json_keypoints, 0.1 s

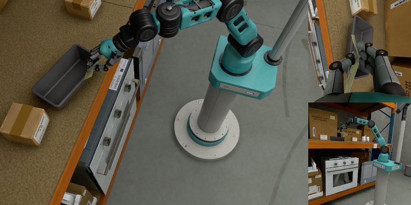R 483 -500 1306, 44 -65 -62, -6 -71 71, 0, tips 0 -8 121, 19 2 123, 0 6 123, -19 1 122. Camera 991 -156 2175, -45 -11 -89, -28 96 2
{"arm": {"points": [430.1, -422.1, 1380.6, 483.3, -493.2, 1299.3, 482.2, -507.4, 1313.4], "thumb": [0.0, -7.7, 121.4], "index": [19.3, 2.2, 122.5], "middle": [0.0, 5.6, 123.4], "ring": [-19.3, 1.0, 122.5]}}

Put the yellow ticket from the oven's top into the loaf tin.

{"arm": {"points": [431.4, -469.0, 1390.6, 488.4, -542.1, 1313.8, 485.2, -556.3, 1327.5], "thumb": [0.0, -1.7, 118.6], "index": [19.3, 0.6, 121.7], "middle": [0.0, 1.8, 121.8], "ring": [-19.3, -0.9, 121.5]}}
